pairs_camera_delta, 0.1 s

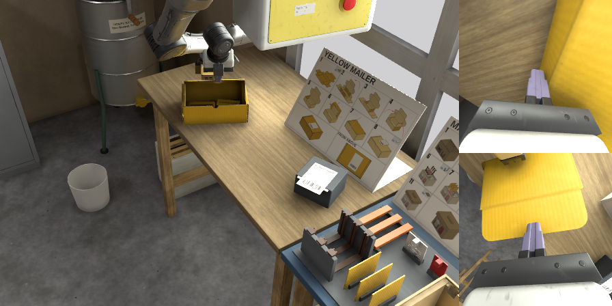R -38 -253 1591, -3 49 87, 100 -3 5, 0. L -78 -256 1833, -1 76 65, 5 65 -76, 0. Base. Camera 1059, 1 -76 -65

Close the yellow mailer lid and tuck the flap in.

R: position x=-1 y=+3 z=+5 rotation rx=+3.0 ry=+0.0 rz=+0.0 grip=+1 | L: position x=-1 y=-2 z=+2 rotation rx=-0.1 ry=+0.0 rz=+0.0 grip=+1 | base forward=+0 left=+0 turn_left=+0.0
